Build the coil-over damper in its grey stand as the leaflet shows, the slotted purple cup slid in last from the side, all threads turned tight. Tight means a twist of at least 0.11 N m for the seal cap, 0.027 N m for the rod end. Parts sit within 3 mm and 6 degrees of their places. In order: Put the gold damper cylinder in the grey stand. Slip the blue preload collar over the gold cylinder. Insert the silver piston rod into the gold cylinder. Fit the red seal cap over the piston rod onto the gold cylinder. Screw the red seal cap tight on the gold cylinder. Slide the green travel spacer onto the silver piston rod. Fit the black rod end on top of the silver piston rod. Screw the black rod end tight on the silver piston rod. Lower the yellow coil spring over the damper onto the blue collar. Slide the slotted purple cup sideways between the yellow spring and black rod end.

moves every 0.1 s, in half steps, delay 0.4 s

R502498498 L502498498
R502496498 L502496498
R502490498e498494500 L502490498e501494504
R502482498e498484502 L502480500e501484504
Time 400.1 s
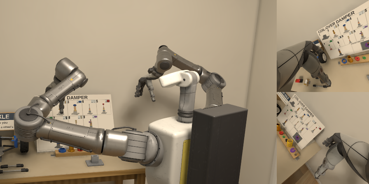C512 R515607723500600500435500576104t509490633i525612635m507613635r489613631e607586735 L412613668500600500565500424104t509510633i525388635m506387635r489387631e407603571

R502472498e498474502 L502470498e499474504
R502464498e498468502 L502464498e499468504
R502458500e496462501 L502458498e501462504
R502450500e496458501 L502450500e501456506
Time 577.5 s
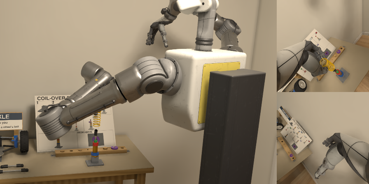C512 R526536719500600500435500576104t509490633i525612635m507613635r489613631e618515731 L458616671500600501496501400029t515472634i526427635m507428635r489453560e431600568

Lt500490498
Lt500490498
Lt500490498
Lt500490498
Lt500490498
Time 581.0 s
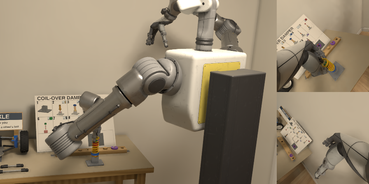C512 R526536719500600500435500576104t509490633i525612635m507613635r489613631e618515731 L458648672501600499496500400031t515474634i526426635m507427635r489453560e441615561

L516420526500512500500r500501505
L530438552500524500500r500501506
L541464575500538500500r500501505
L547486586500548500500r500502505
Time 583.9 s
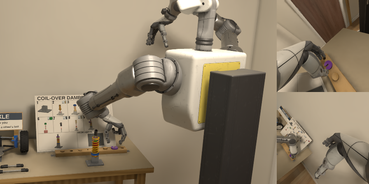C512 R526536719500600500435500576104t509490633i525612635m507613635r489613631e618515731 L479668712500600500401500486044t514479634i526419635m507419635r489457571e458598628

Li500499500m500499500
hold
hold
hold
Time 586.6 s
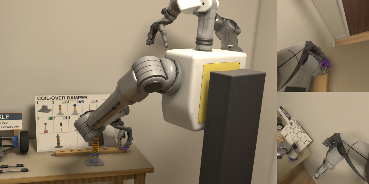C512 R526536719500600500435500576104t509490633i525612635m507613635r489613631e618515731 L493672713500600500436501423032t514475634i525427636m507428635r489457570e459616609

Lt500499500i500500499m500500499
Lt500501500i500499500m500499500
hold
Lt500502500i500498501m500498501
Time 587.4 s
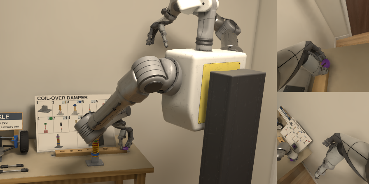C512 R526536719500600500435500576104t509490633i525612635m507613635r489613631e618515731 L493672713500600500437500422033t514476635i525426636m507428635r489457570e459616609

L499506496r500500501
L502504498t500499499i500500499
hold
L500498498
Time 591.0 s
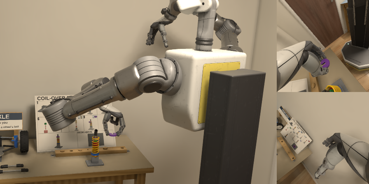C512 R526536719500600500435500576104t509490633i525612635m507613635r489613631e618515731 L477641667501600495402500481031t514475634i526428635m507428634r489454561e430596582

L460506500
L478502501
hold
hold
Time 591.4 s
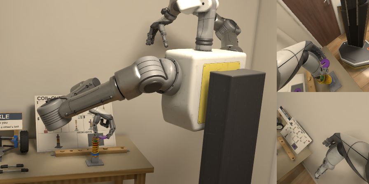C512 R526536719500600500435500576104t509490633i525612635m507613635r489613631e618515731 L465642663502600494402501481031t514475634i526428635m507428634r489454561e428594578

hold
hold
hold
hold
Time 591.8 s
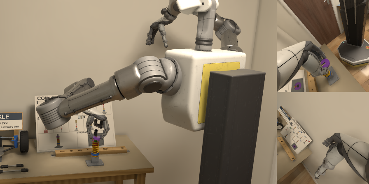C512 R526536719500600500435500576104t509490633i525612635m507613635r489613631e618515731 L461643663502600494402501481031t514475634i526428635m507428634r489454561e428594578

L501500504
L501502510498498500500
L500504512
L500502512498498502500t500490498m500502500
L499500510t500490498
L497500510t500490498
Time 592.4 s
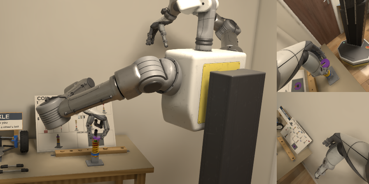C512 R526536719500600500435500576104t509490633i525612635m507613635r489613631e618515731 L461643664502600494402500481031t514475634i526428635m507428634r489454561e428594580

L497498510t500491499
L497498510t500491499
L499498506t500491498
Lt500490498
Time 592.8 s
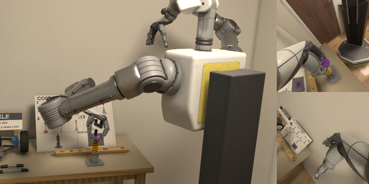C512 R526536719500600500435500576104t509490633i525612635m507613635r489613631e618515731 L460644667501600492402499480031t514475634i526428635m507428635r489454561e429594583

Lt500490498
Lt500491498
Lt500491498
Lt500490498
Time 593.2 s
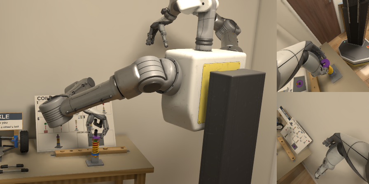C512 R526536719500600500435500576104t509490633i525612635m507613635r489613631e618515731 L460644669501600492402499480031t514475634i526428635m507428635r489454561e429594584

Lt500490498
Lt500490498
Lt500491498
L499498504500498500500t500491498
L496498511t500491498e500492516
L494498513502500500500t500490499
L496498511506500501500t500490499
L499498506508500503500t500490499
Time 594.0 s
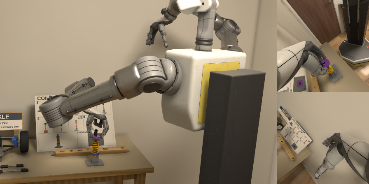C512 R526536719500600500435500576104t509490633i525612635m507613635r489613631e618515731 L460644669501600492402499480031t514475634i526428635m507428635r489454561e429594585

L502500500508500503500t500490498
L501500496t500490498
L501500494t500490498
L501500496502500500500t500491498
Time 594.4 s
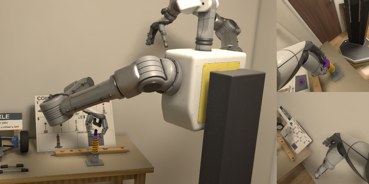C512 R526536719500600500435500576104t509490633i525612635m507613635r489613631e618515731 L458644672500600495402499479031t514475635i526428635m507428635r489454561e429593585

Lt500491498
Lt500491498
Lt500490498
Lt500490498
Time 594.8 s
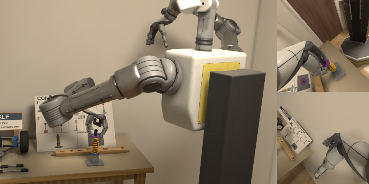C512 R526536719500600500435500576104t509490633i525612635m507613635r489613631e618515731 L458644672500600498402499479031t514475635i526428635m507428635r489454561e429594584

Lt500490498
Lt500493499i499505499
L500498498t500498500i500502500m500501500
L500496498t500501500i500499500m500499500
hold
L502494498i500499500m500499500
L502478498t500501500i500499500m500499500
L502458498500502500500t500503500i500497500m500497500
L499432496500504500500t499506500i500492500m500492500r500501503
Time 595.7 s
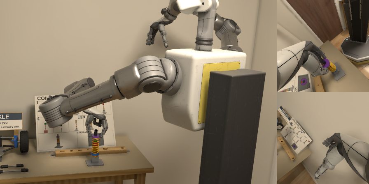C512 R526536719500600500435500576104t509490633i525612635m507613635r489613631e618515731 L458644672500600498402499479034t514477635i526427636m507427635r489454561e429593584

L495414497502504500500t499507500i500491500m500490500r500501506
L475410492502504500500t499504500i499493500r500501506
L450420487502506500500m500496500r500501506
L427442482502506500500r500502505
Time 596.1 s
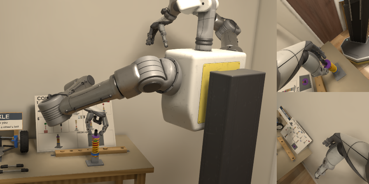C512 R526536719500600500435500576104t509490633i525612635m507613635r489613631e618515731 L458638671500600498402499480038t514479634i526424636m507425635r489454561e427590584

L415464482500506500500r500501503
L427482484500504500500t500499500
L450486489500502500500r500500501
L477492493
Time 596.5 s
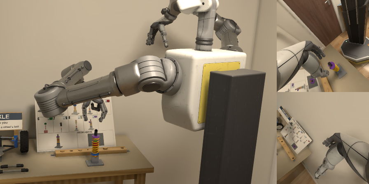C512 R526536719500600500435500576104t509490633i525612635m507613635r489613631e618515731 L453623670499600500401499483052t513484634i526416636m507416635r489455568e424583583

hold
hold
hold
L502500498
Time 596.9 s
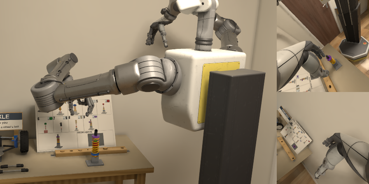C512 R525536719500600500435500576104t509490633i525612635m507613635r489613631e618515731 L437617667500600501401500486051t513483634i525416636m507415635r489457571e422577582

hold
hold
hold
hold
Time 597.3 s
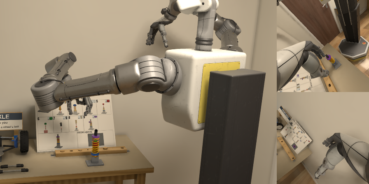C512 R526536719500600500435500576104t509490633i525612635m507613635r489613631e618515731 L437617667500600501401500486051t513483634i525416636m507415635r489457572e422577582

hold
hold
hold
hold
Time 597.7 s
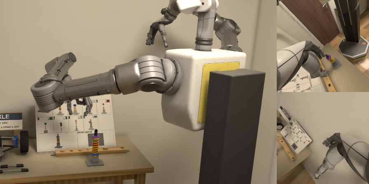C512 R526536719500600500435500576104t509490633i525612635m507613635r489613631e618515731 L437617667500600501401500486051t513483634i525416636m507415635r489457572e422577582

hold
hold
hold
hold
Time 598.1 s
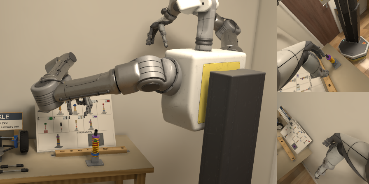C512 R526536719500600500435500576104t509490633i525612635m507613635r489613631e618515731 L437617667500600501401500486051t513483634i525416636m507415635r489457572e422577582

done
